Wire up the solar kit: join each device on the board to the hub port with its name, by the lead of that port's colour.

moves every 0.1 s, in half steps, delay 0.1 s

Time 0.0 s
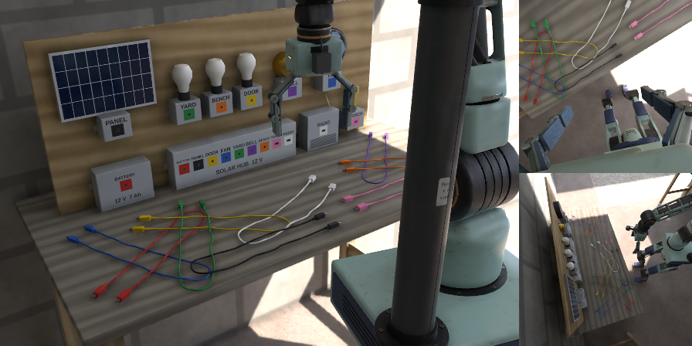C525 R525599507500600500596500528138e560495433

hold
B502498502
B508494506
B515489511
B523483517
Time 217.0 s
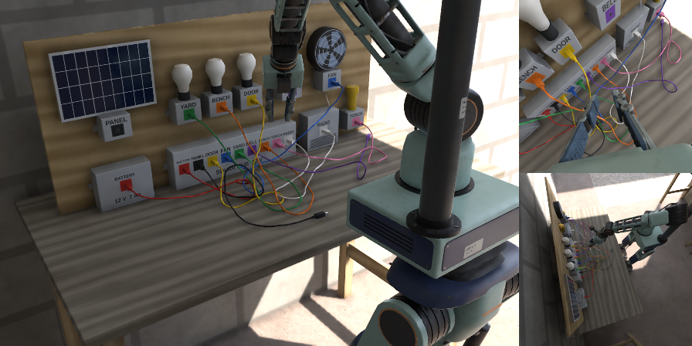C525 R513621584502586550600501495032e520521469

R543558410500564498500
R542558408500562498500
R543558410498562498500
R541558410498562498500
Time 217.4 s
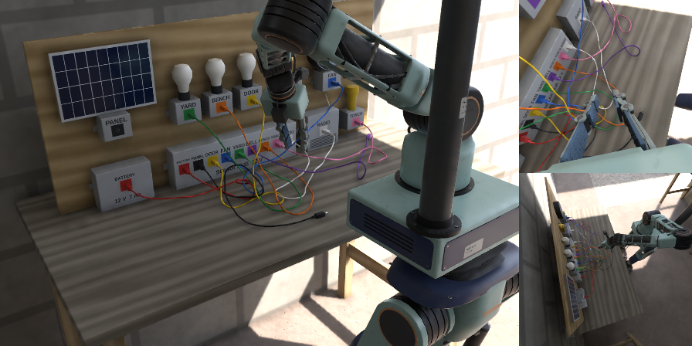C525 R522633564524586544587501450032e511543450

R540558408498562498500e483586457
R539554410498560498500
R531544430498548500500
R521532451498534500500
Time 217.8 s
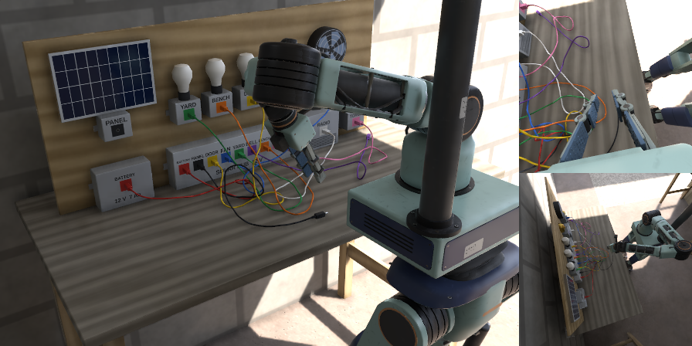C525 R531645545541586529557501418032e509558441

R511516473498520500500
hold
hold
hold
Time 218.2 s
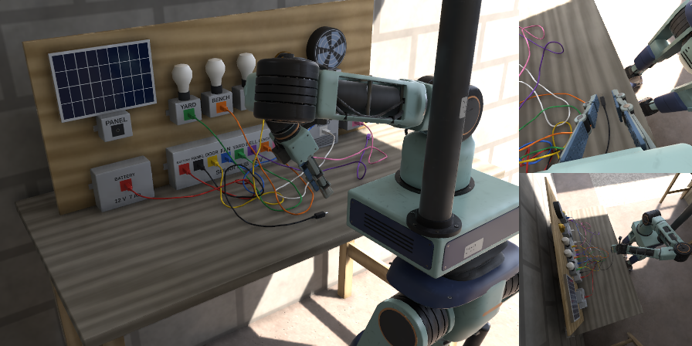C525 R533648540544587523546500411032e509559441

hold
hold
hold
R497524507
R495546513502498498500
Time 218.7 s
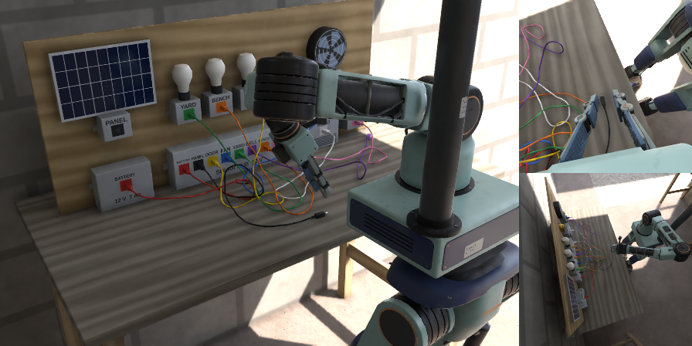C525 R533650541544587523546500411032e508560442

R493558518501498496500e478546515
R493560516502498498500
R495552513
R497540507
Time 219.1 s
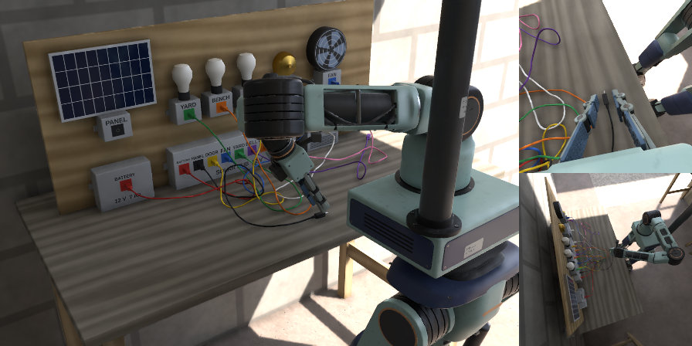C525 R532663544546585524547500412032e503569446

R498526500500500500500
R500514500
R500506500
hold
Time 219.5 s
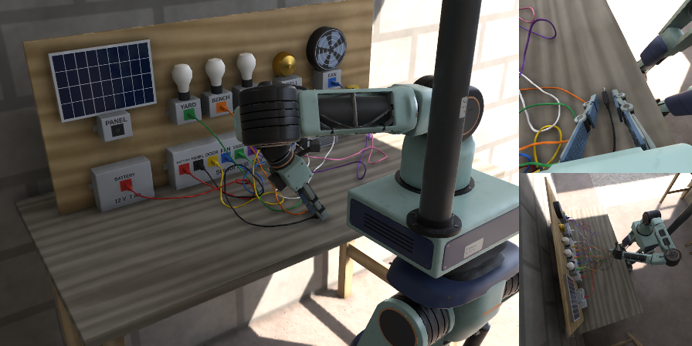C525 R532667544546585524547500412032e502571447

hold
R500500500500500500468
hold
hold
hold
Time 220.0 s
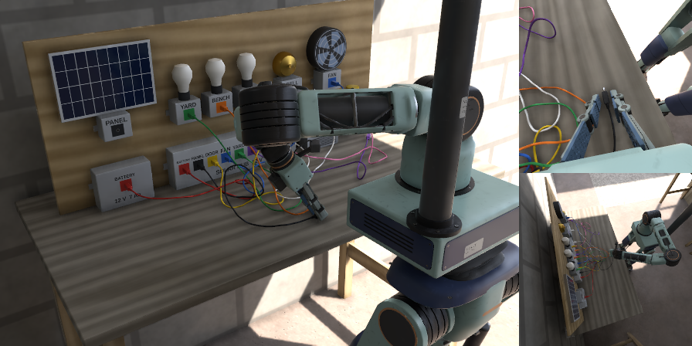C525 R531667544546585524547500412013e502571447

hold
hold
hold
hold
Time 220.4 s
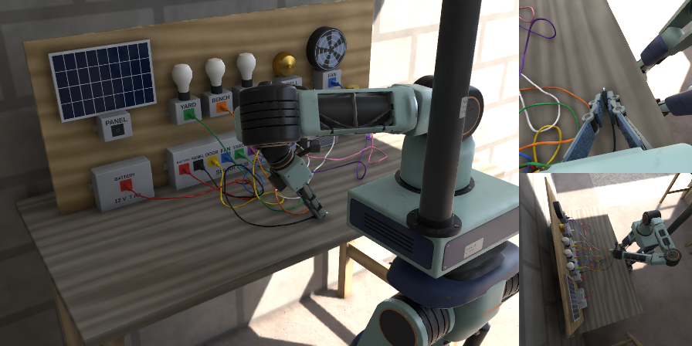C525 R531667544546585524547500412011e502571447

R496470501500496500500
R492440502500492500500e516468476
R490414500500490500500e523456473
R486400503500486500500e529446470
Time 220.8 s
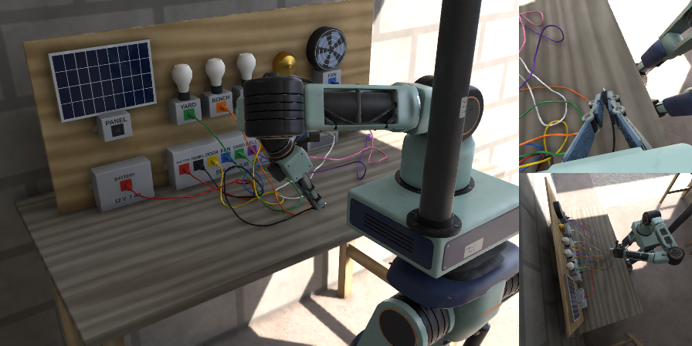C525 R530655545544585527552500415011e506565444

R480394504500484498500e531444471
R475392505500482498500e532450475
R460398506500478498500
R447406509502474498500
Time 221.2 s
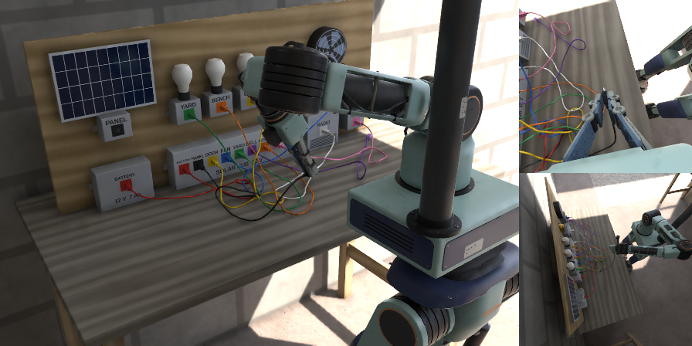C525 R524632545540586533563500423011e513553438

R429422512502468498500
R413438514500464500500
R403454516500462500500
R401468514500460500500
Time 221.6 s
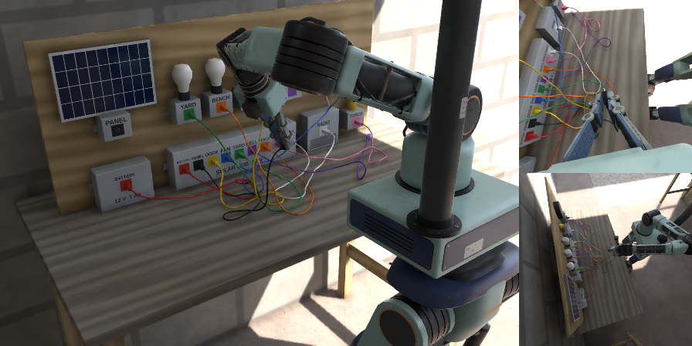C525 R506618548531585542581499441011e517546438

R399476515500460502500e500486510
R397476515500462502500
R399478515500462502500
R399478515500460502500
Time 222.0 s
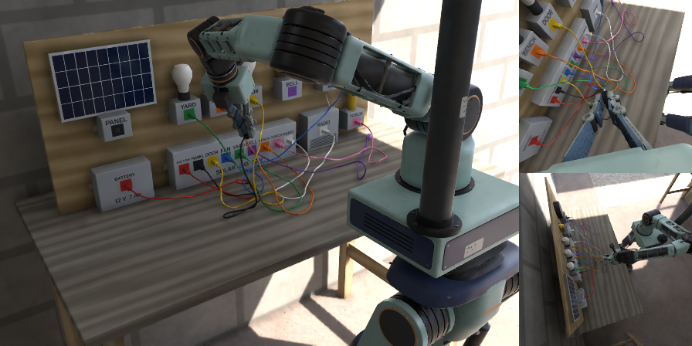C525 R487613550520585548593499464011e516544440

R401476514500460502500
R399476515500460502500
R399476515498462502500e491484535
R399474515498462502500e490488539
